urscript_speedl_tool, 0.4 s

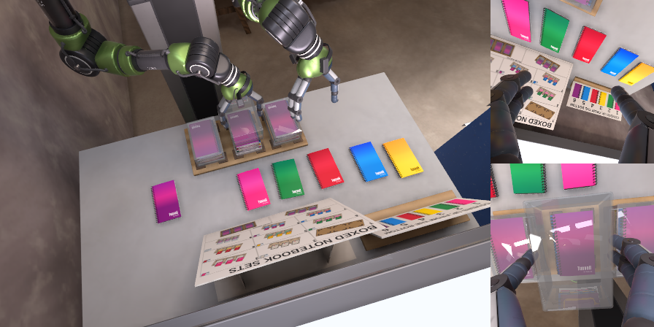R -52 737 485, 7 97 -24, -96 1 -27, 94, tips 0 -56 145, 12 56 147, -12 56 147. L 150 620 436, 13 88 -45, 87 12 47, 107, tips 0 62 145, 12 -62 147, -12 -62 147. Base. Camera 881, -5 91 40, 100 6 0

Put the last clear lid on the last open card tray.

speedl(in_tool([-0.014, -0.001, 0.062, -0.01, -0.01, 0.01]), a=5) # right
rq_move(94) # right
set_thumb([0.000, 0.000, 0.000]) # right
set_index([0.000, 0.000, 0.000]) # right
set_middle([0.000, 0.000, 0.000]) # right
speedl(in_tool([0.000, 0.000, 0.000, 0.00, 0.00, 0.00]), a=5) # left
rq_move(39) # left
set_thumb([0.000, 0.000, 0.000]) # left
set_index([0.000, 0.000, 0.000]) # left
set_middle([0.000, 0.000, 0.000]) # left
set_base([0.000, 0.000, 0.000])
